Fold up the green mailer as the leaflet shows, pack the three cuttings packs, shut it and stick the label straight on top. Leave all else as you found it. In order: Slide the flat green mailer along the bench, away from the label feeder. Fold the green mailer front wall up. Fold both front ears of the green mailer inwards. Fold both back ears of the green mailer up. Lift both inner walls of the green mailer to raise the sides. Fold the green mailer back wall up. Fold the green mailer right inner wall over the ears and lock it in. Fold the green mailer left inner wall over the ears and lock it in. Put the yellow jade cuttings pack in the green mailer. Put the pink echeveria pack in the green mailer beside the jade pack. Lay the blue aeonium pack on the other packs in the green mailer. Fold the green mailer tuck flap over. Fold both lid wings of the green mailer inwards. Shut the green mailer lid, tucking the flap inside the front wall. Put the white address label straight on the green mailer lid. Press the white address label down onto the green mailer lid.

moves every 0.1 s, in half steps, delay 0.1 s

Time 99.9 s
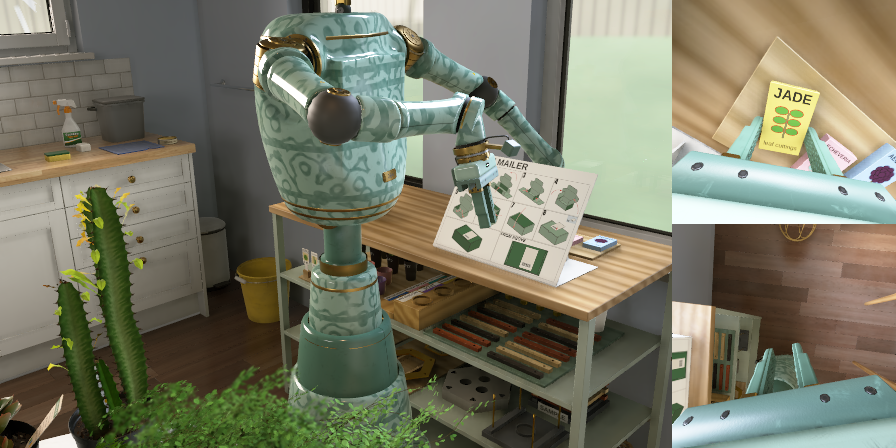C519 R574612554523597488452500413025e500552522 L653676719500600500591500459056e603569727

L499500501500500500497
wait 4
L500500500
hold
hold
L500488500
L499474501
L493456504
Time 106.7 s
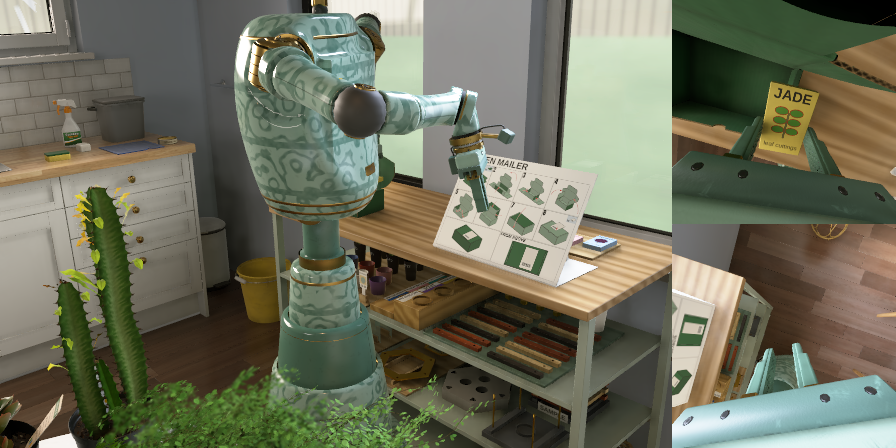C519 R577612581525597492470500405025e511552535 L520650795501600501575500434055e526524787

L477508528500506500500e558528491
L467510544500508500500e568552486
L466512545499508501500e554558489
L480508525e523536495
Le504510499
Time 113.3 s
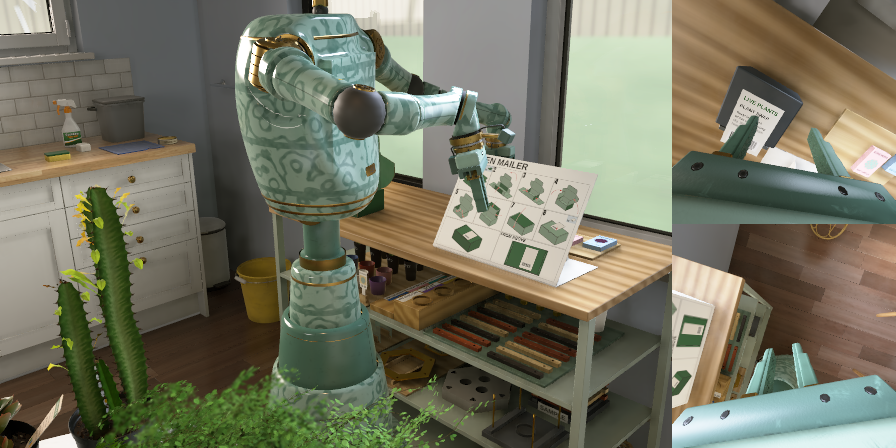C519 R577612580525597492469500405025e511552535 L624649762500600500581500442069e556570769

B519493476
B522491471
B525490467
B526489465
B526489465
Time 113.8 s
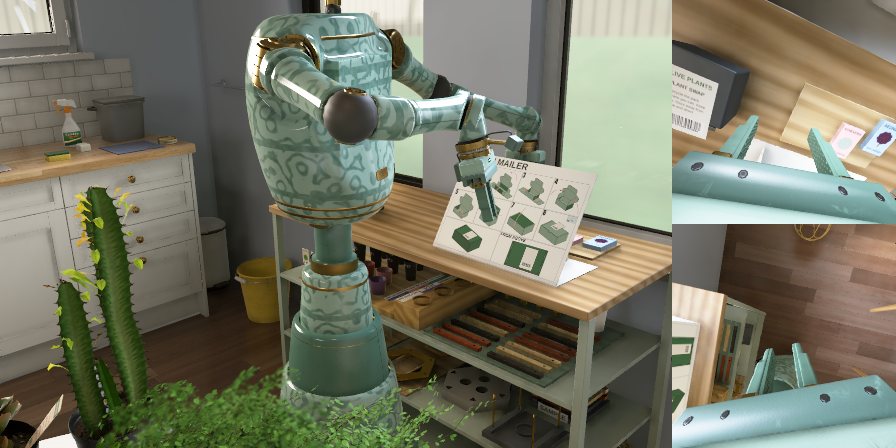C519 R577612562524597490459500409025e507552525 L643649738500600500575500434069e574570754

B525490467
B523491470
B519492475
B514494481
B509497488
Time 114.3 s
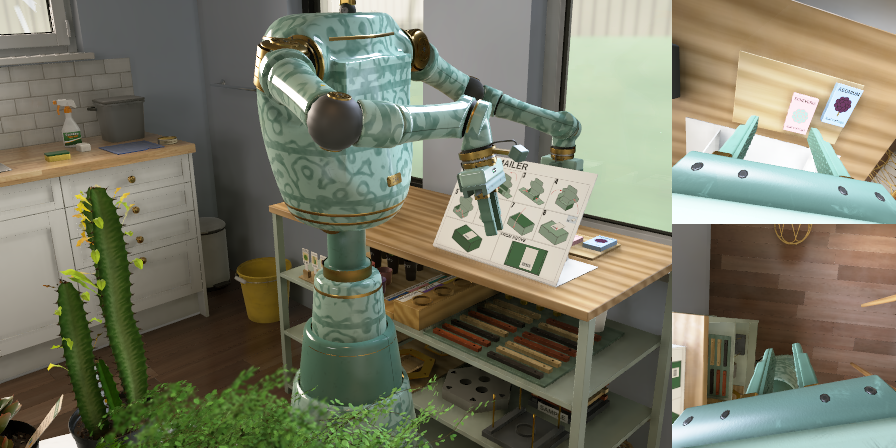C519 R574612542522597487449500414025e500552513 L660649709499600500567501426069e594570732

hold
hold
hold
hold
hold
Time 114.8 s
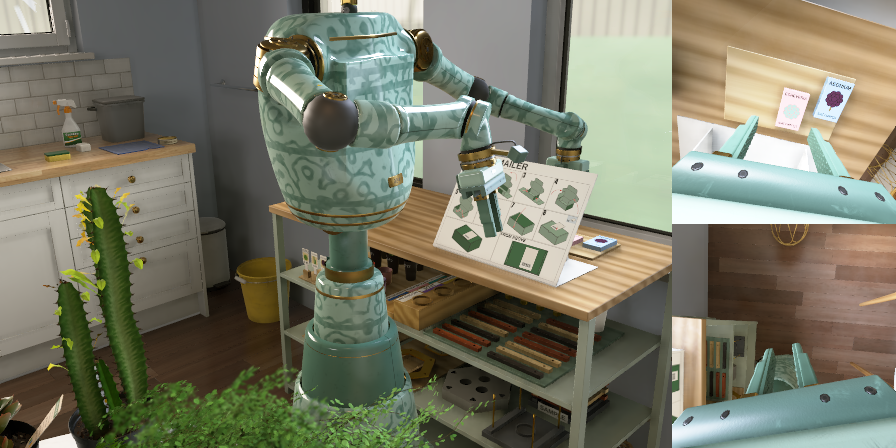C519 R574612540522597487448500414025e499552511 L662649707500600500566500425069e598570728

hold
hold
L499504499
L499526490
L497550480
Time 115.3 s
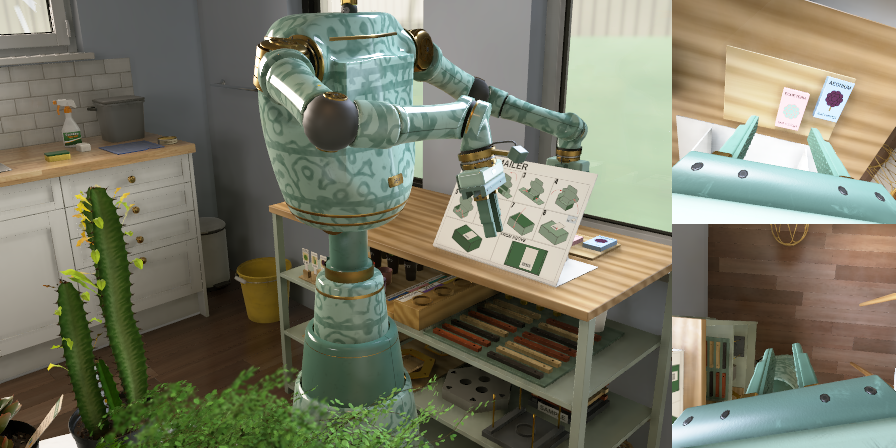C519 R574612540522597487448500414025e499552511 L662650706500600500566500425069e598570728

L496570473500502500500
L495578472
L495570477500502497500
L497560486
L500550494
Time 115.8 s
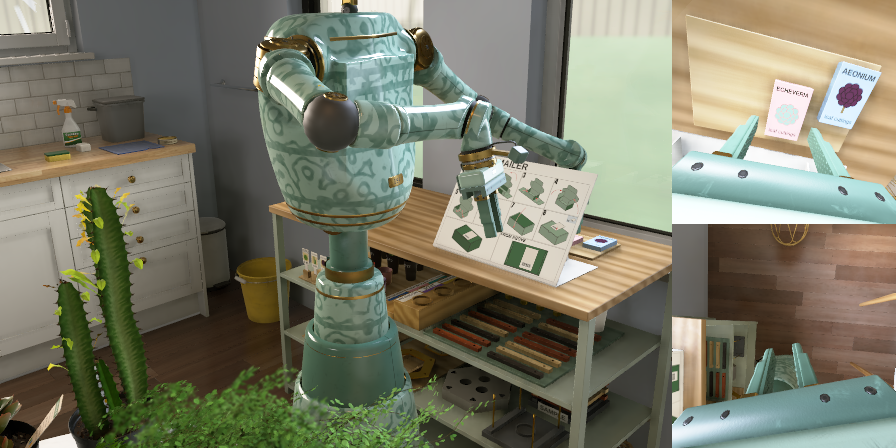C519 R574612540522597487448500414025e499552511 L661669700500600500565500424069e598582717

L501542499
L500526500
hold
hold
L499498501500500500497
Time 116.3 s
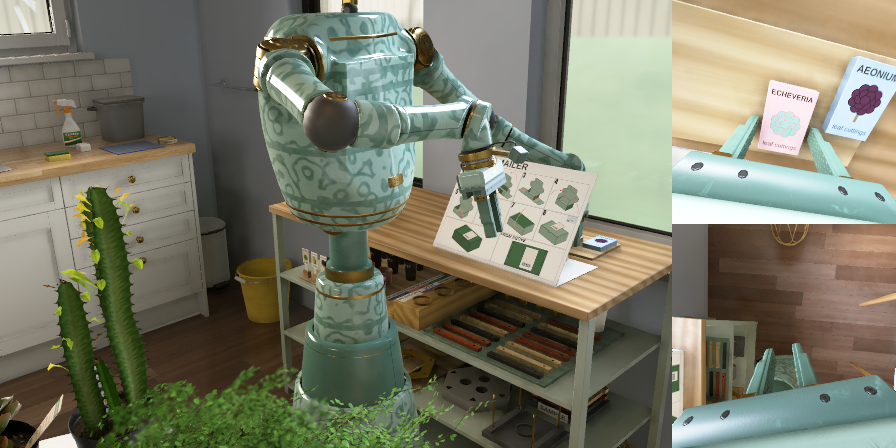C519 R574612540522597487448500414025e499552511 L661676699500600500565500424069e599586710

hold
L500500500500500500497
hold
L499498501500500500497
hold
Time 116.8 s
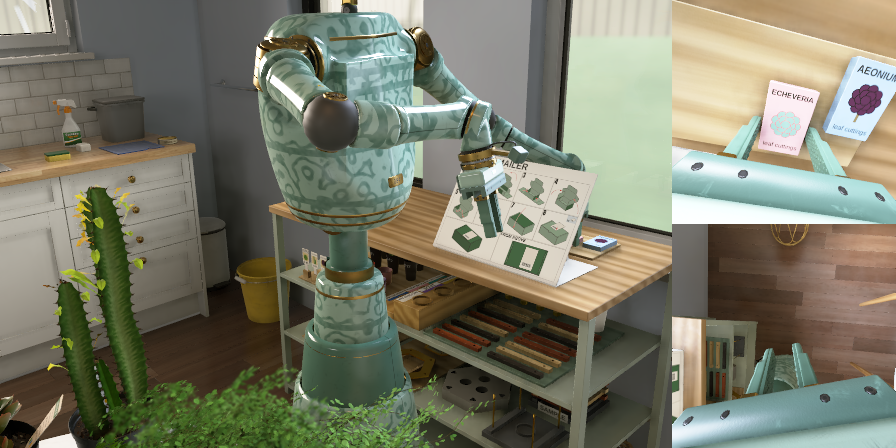C519 R574612540522597487448500414025e499552511 L661676699500600500565500424060e599586710

L500500500500500500497
L500500500
L500500500500500500497
hold
L500498500500500500497
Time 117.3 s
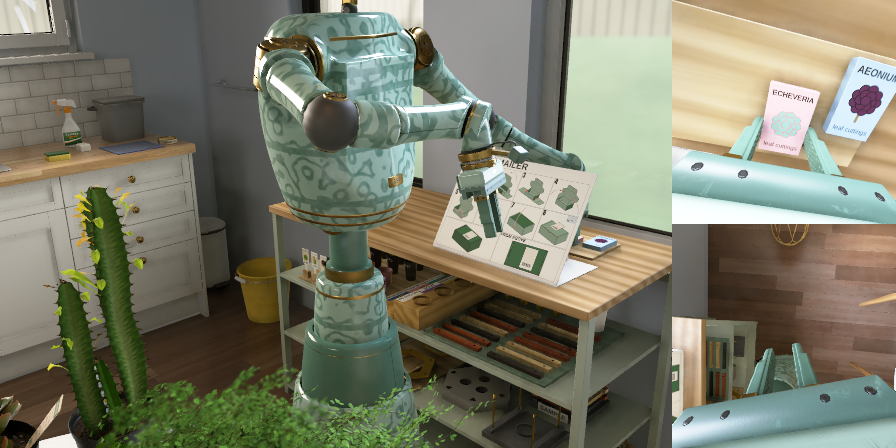C519 R574612540522597487448500414025e499552511 L661676699500600500565500424055e599586710

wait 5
L497498500
hold
hold
hold
L500484500
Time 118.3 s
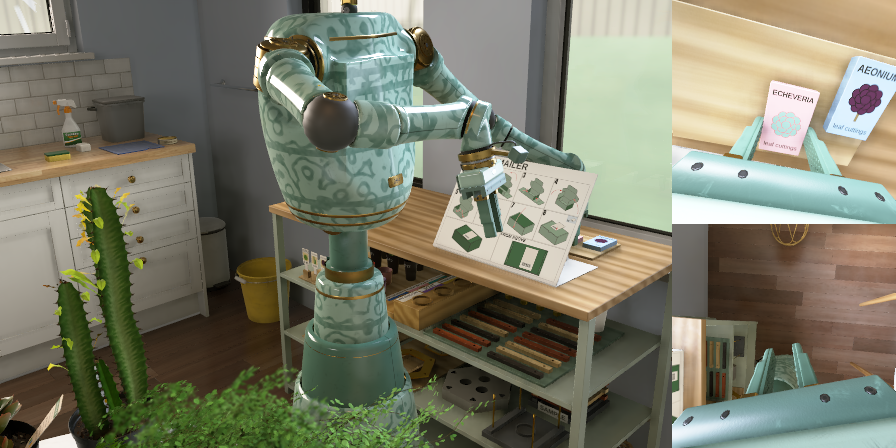C519 R574612540522597487448500414025e499552511 L661676699500600500565500424055e598586710

L500470500
L499466501
L496464504
L484460521
L471454542497502500500
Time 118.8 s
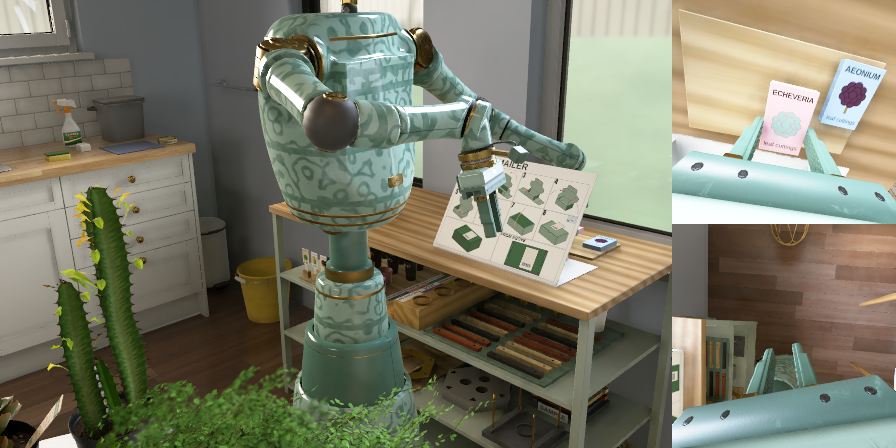C519 R574612540522597487448500414025e499552511 L660668700500600500565500424055e597583716

L461446561496504501500
L456440566496504501500
L460448556
L467460544499502501500
L469466539499502501500e504414533
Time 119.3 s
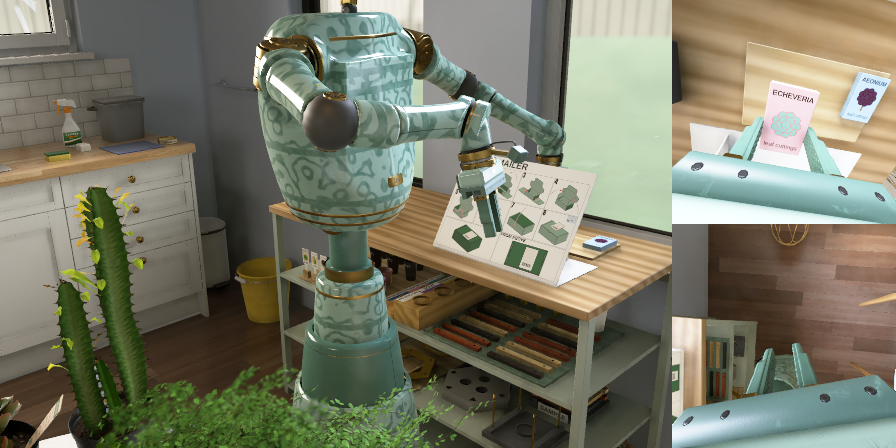C519 R574612540522597487448500414025e499552511 L650654715500600498563498422055e591566737

L471468537497502500500e507412524
L473474529499502501500e494442520
L474478525499502501500
L476480527499502501500
L477478528e447522526
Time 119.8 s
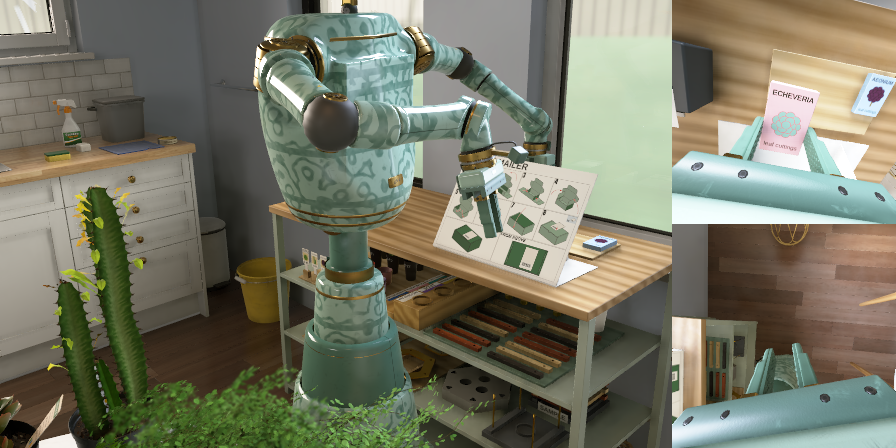C519 R574612540522597487448500414025e499553511 L643647722500600496561497421055e589550744

L473476529500502500500e440530525
L454470542500504500500e411542529
L435464556500506500500e385554526
L422466563500506500500e378556516
L418474559500504500500e384554502
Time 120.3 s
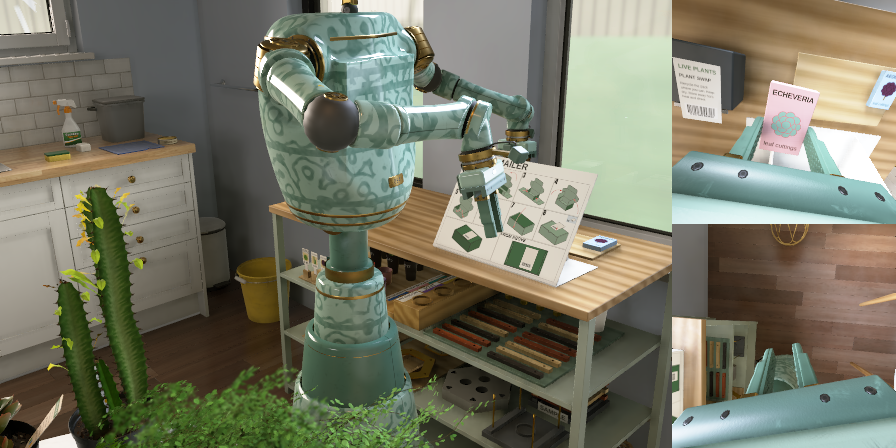C519 R574612540522597487448500414025e499552511 L630639734500600495558496419055e567559751

L412482553499504501500e387556488
L409490547499506501500e393560474
L408500543500506500500e398562460
L404508539500506500500e406564447
L402514535501506501500e413548448
